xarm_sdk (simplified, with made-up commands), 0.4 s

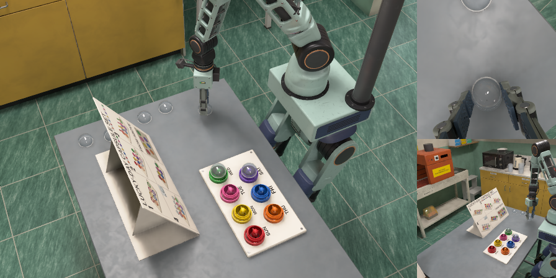R 290 -193 859, 0 1 -100, -50 -87 -1, 43. Base. Camera 786 894 2160, -27 -57 -78, -90 43 0
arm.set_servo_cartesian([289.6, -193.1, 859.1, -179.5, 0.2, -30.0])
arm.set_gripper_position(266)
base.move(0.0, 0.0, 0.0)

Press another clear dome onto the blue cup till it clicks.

arm.set_servo_cartesian([303.4, -121.7, 904.5, -179.6, 0.4, -30.0])
arm.set_gripper_position(216)
base.move(-0.1, 0.0, 0.0)
